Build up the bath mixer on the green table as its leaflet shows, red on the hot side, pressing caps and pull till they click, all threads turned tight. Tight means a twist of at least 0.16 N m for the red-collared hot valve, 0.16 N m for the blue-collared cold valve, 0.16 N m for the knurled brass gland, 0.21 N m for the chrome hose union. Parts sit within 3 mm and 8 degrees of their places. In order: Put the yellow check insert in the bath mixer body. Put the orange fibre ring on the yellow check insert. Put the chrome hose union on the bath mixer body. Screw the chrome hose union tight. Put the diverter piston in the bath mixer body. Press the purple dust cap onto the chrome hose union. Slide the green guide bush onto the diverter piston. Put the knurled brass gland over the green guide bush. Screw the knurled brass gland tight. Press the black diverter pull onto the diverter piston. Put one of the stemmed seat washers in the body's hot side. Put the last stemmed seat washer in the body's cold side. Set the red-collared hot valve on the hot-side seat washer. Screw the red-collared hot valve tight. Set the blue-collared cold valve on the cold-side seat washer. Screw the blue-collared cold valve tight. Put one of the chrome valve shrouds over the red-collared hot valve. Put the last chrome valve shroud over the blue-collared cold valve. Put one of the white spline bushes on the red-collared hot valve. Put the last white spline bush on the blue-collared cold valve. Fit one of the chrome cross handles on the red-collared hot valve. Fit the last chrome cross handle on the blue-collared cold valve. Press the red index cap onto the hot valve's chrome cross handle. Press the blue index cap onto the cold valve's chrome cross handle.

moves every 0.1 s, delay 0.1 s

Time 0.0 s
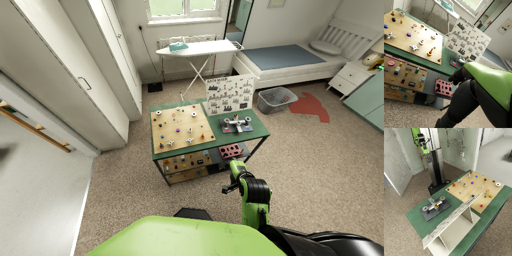C553 R545654295501600500510500599096t515488623i521606624m504606625r487607622e540632203

hold
R498500510500499500500
R494500525500498501500
R491500539500496501500
R489500547500495501500
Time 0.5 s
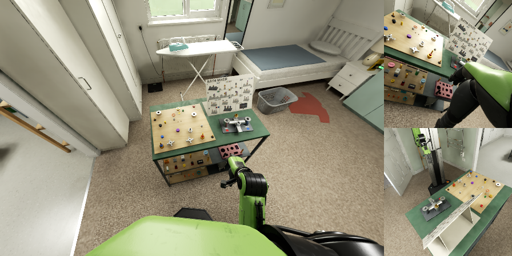C553 R543654304500600500508500600096t515488623i521606624m504606625r487607622e537634214

R488500551500493500500
R488499550500493500500
R490499545500494500500
R491499537501495500500
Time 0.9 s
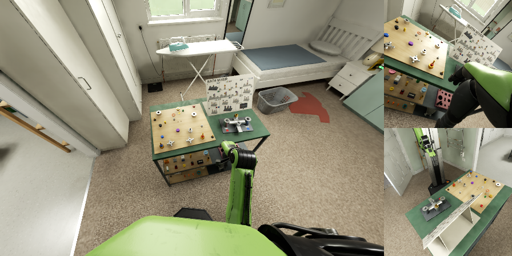C553 R540654322500600499499501600096t515488623i521606624m504606625r487607622e534636230

R494500525501497500500
R497500511
hold
hold
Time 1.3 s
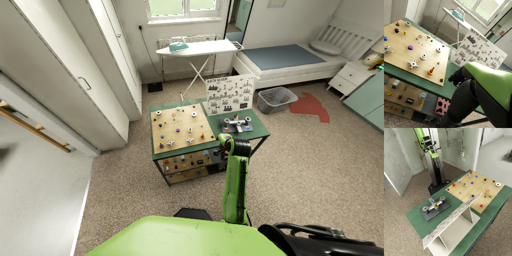C553 R538654331500600500496500600096t515488623i521606624m504606625r487607622e533635241

hold
hold
B501500503
B503500509
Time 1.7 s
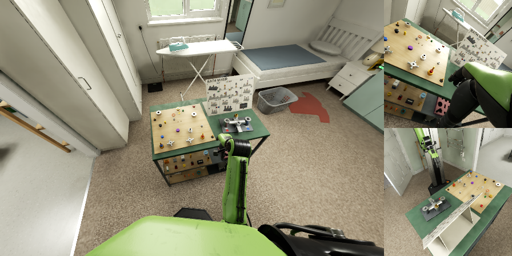C553 R538654331500600500496500600096t515488623i521606624m504606625r487607622e533635241

B507500519
B511500529
R499500502 B514500539
B517501548
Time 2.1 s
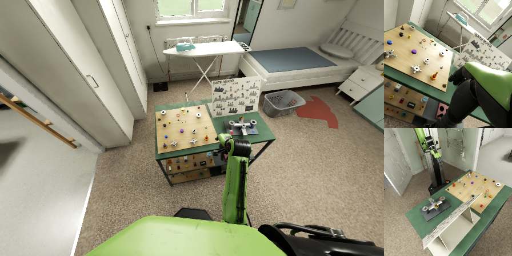C553 R538654331500600500496500600096t515488623i521606624m504606625r487607622e533635240

R499500501 B521501556
B524501563
B525502569
R499501501 B527502576
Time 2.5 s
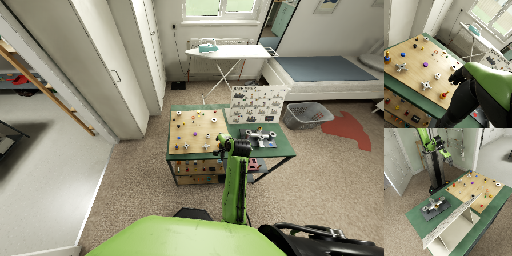C553 R537653331500600500496500600096t515488623i521606624m504606625r487607622e533635239

B529502579
R498500500500499500500 B531502581
B531503585
B532503586
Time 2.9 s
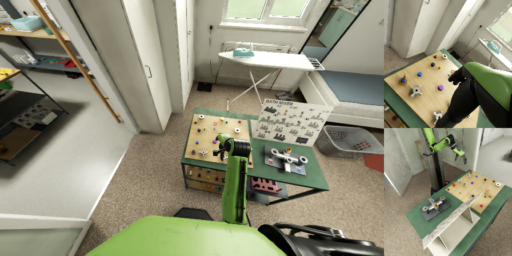C553 R537654331500600500495500600096t515488623i521606624m504606625r487607622e533635238

R500500501500500500500 B531503584
B531503582
B530503581
R499499499 B529502576
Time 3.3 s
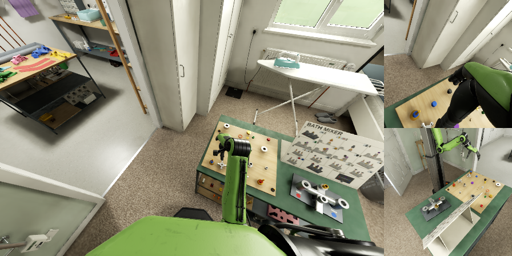C553 R537654331500600500495500600096t515488623i521606624m504606625r487607622e533635238

B527502572
B525502567
B522502561
B519501552
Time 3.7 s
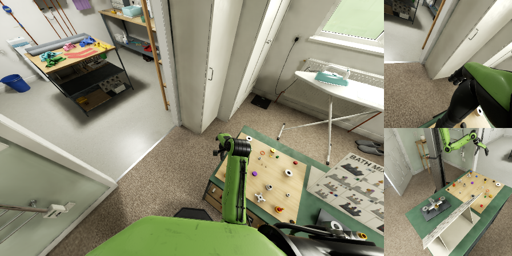C553 R537654331500600500495500600096t515488623i521606624m504606625r487607622e533635239

R500500499 B516501544
B513501536
R501500499 B510501527
B506501517
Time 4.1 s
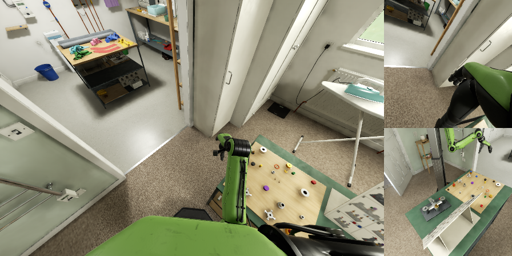C553 R537654331500600500495500600096t515488623i521606624m504606625r487607622e533635240

R501499499500501500500
hold
hold
hold
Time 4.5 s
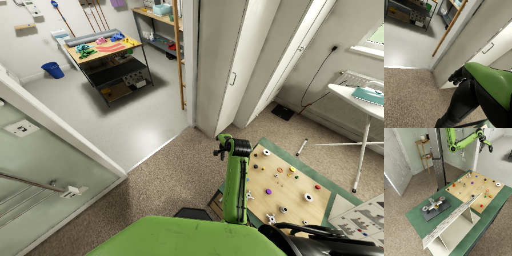C553 R538654331500600500496500600096t515488623i521606624m504606625r487607622e533635241

hold
B500500499
R500500500 B500500493
B500500481
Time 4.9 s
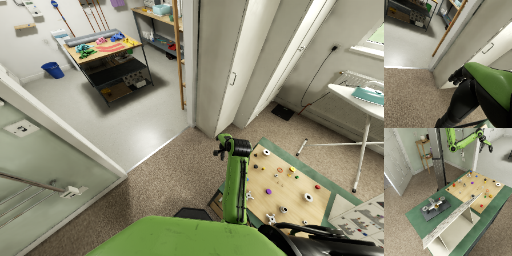C553 R538654331500600500496500600096t515488623i521606624m504606625r487607622e533635241

B500500466
R501500499 B500500452
B500500440
B500500431
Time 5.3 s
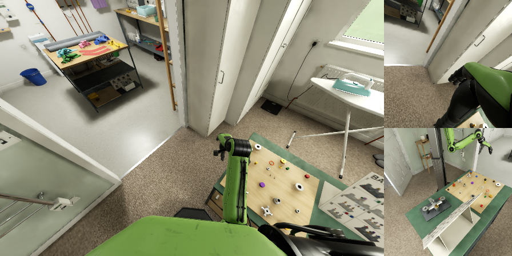C553 R538654330500600500496500600096t515488623i521606624m504606625r487607622e533635242

B500500425
B500500423
R500500500 B501500422
B501500424
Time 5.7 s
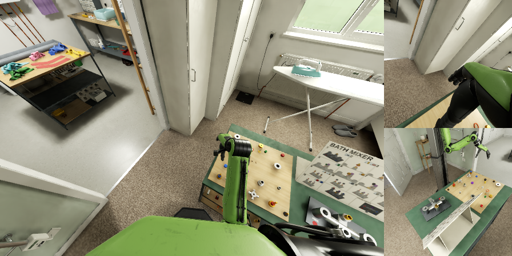C553 R538654331500600500496500600096t515488623i521606624m504606625r487607622e533635241

B501500428
B500500436
B500500446
B500500458
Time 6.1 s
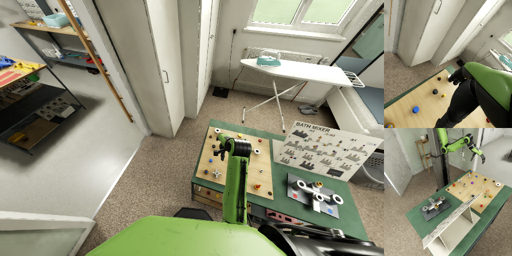C553 R538654330500600500496500600096t515488623i521606624m504606625r487607622e533635242

B501500472
R499500501 B501500487
hold
hold
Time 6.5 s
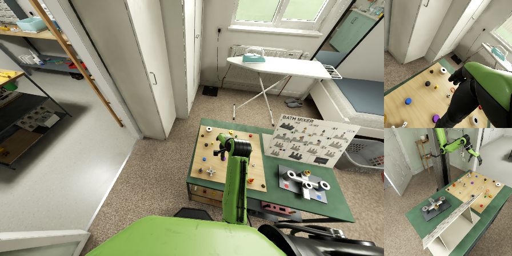C553 R538654331500600500496500600096t515488623i521606624m504606625r487607622e533635241

hold
hold
hold
hold
hold
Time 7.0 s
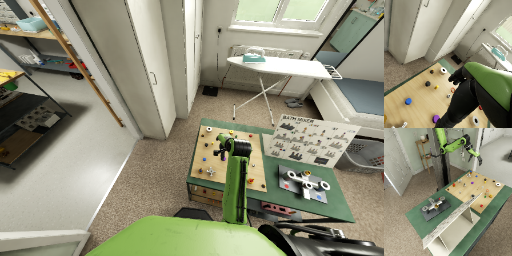C553 R538654331500600500496500600096t515488623i521606624m504606625r487607622e533635241

Ri501500500m501500500r500484501
Ri502500500r500456492
Rm502500500r502438465
Ri502500500r503452448
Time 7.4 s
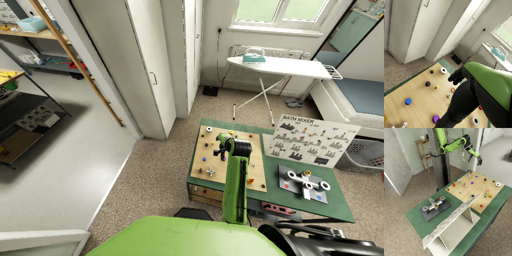C553 R538654331500600500496500600096t515488623i522605624m505606625r487575619e533635241

Rr503478457
Rr501496479
Rr500499493
R500501501t500502501i500496501m500498500r500500496
